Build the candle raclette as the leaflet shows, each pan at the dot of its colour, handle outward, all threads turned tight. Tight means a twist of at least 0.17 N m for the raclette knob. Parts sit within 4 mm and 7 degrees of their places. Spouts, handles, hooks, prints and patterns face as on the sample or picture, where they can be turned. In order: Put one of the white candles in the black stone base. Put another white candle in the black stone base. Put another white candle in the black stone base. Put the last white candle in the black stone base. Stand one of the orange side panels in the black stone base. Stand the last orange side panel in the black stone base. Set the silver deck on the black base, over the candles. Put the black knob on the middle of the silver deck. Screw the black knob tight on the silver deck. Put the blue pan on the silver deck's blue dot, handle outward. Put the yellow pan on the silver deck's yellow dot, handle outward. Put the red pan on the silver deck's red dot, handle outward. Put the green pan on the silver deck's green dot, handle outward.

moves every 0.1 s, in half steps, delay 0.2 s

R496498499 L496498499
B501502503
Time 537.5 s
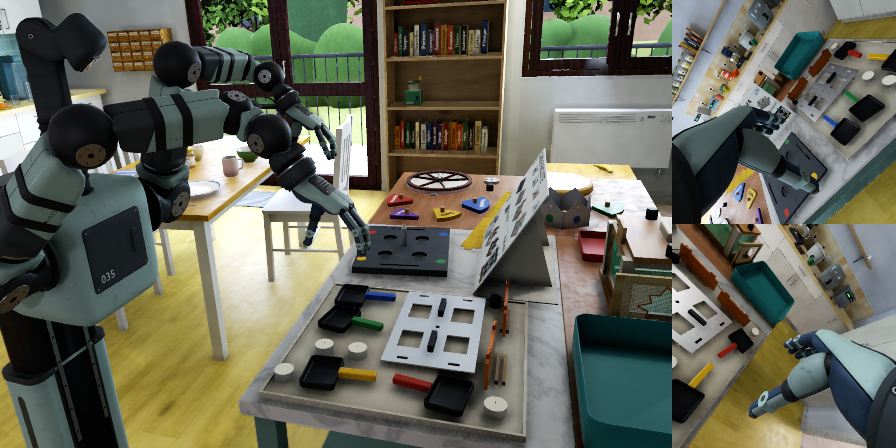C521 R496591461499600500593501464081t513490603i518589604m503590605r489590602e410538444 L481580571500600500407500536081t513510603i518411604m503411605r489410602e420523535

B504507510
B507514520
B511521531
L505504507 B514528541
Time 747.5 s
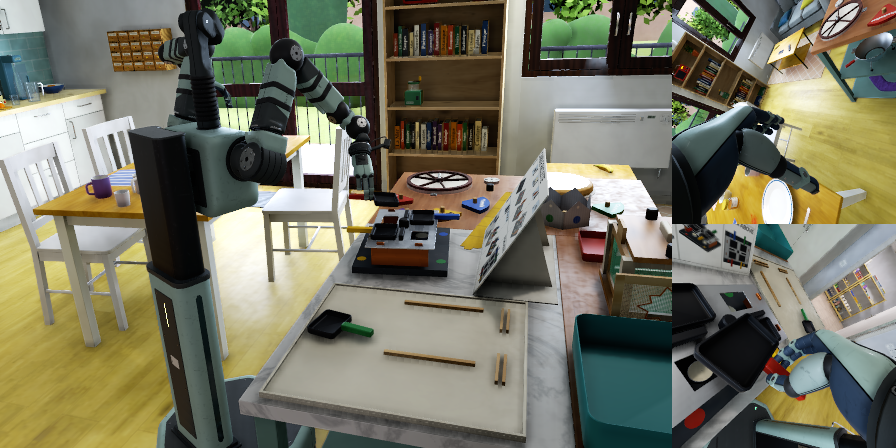C521 R516627631502600499500499400013t513526604i519551605m506551604r491536548e466530638 L387580767500600500427500432081t513510603i518411604m503411605r489410602e394523697

R504532511
R500520502500504498500i500491496m499492497r500500499
R498508498
hold
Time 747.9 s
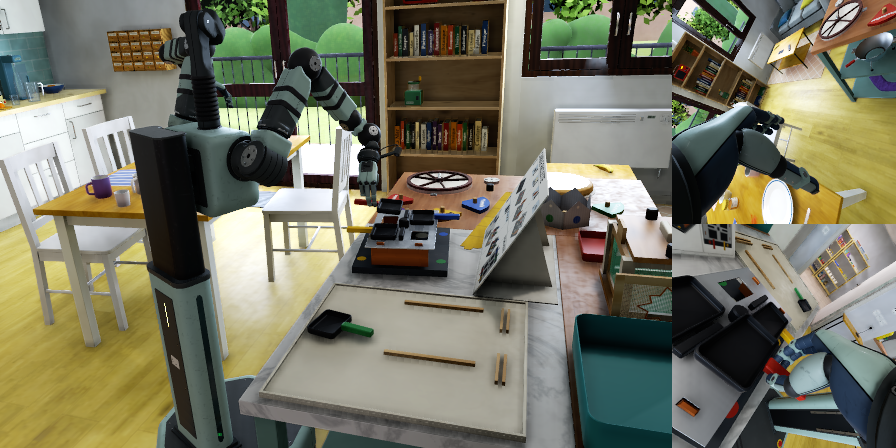C521 R519635638504600498480499402013t513526604i519551605m506551604r491536548e476536642 L388580767500600500427500432081t513510603i518411604m503411605r489410602e394523697

hold
Ri498492498
hold
hold
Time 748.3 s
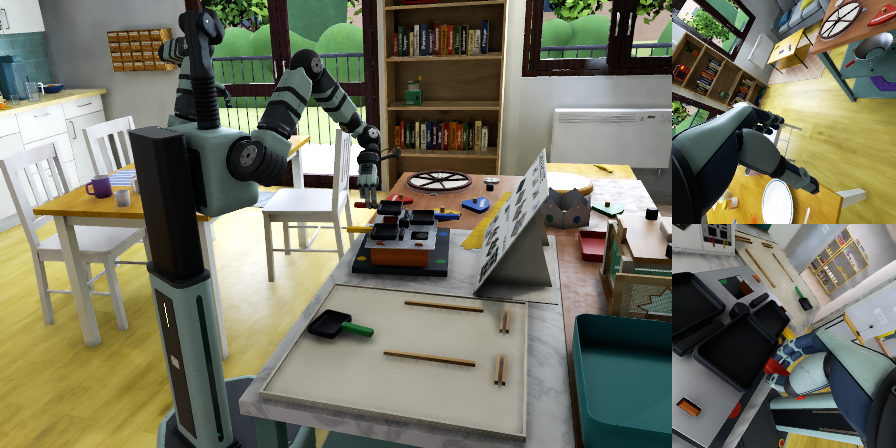C521 R519636637505600498479499402013t513526604i521551605m505552605r491536547e477537642 L387580767500600500427500432081t513510603i518411604m503411605r489410602e394523696

hold
hold
hold
R501500496
hold
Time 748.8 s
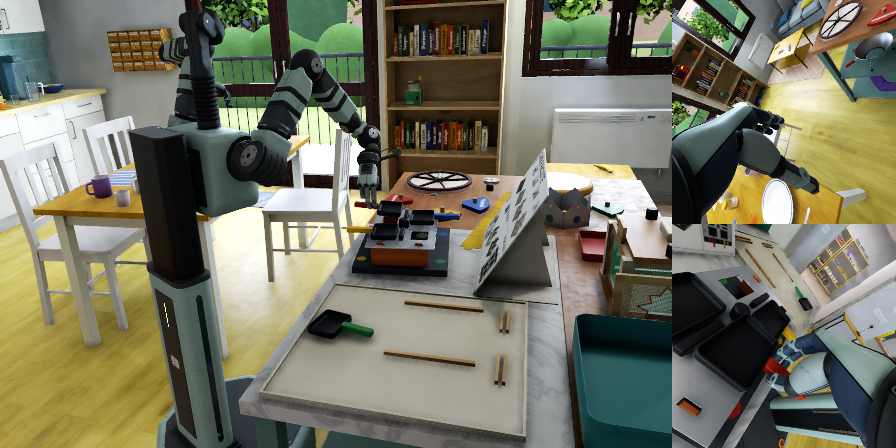C521 R519636637505600498479499402013t513526604i521551605m505552605r491536547e477537642 L388580767500600500427500432081t513510603i518411604m503411605r489410602e394523697

hold
hold
R496514501498500498500
R495526503497502493500
R498526502
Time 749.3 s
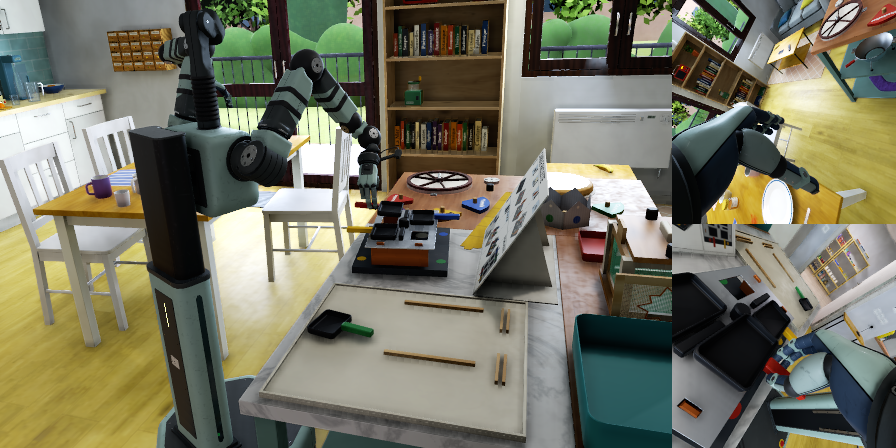C521 R519636637505600498479499402013t513526604i521551605m505552605r491536547e477537642 L388580767500600500427500432081t513510603i518411604m503411605r489410602e394523697

R498520500
R498514498
R498512498
hold
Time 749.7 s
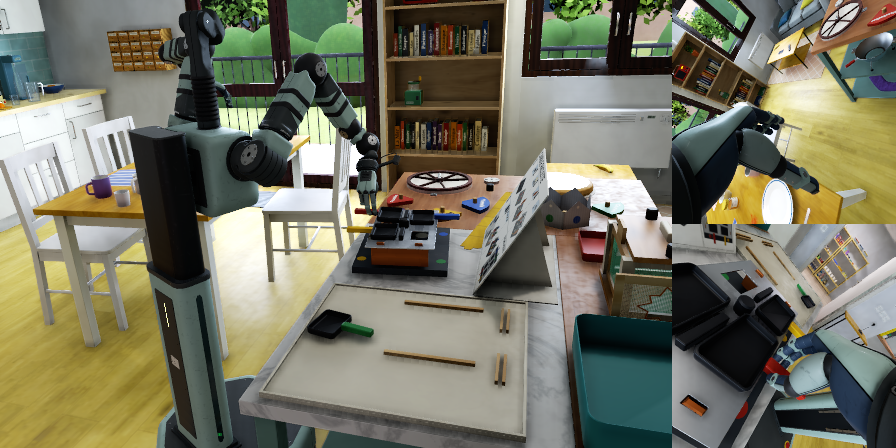C521 R519642638508600496478498402013t513526604i521551605m505552605r491536547e480540644 L388580767500600500427500432081t513510603i518411604m503411605r489410602e394523697

hold
hold
hold
Ri498490496
hold
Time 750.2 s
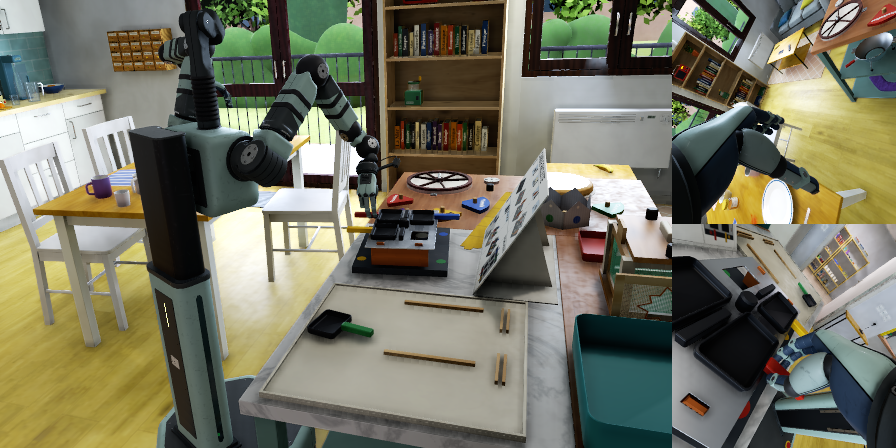C521 R518643638508600496478498402013t513526604i521551605m505552605r491536547e481541645 L388580767500600500427500432081t513510603i518411604m503411605r489410602e394523697

hold
Rt501509498i499495499m499496499
Rt500501500i500501500m500501500
Rt500500499
Rt500500499i500501500
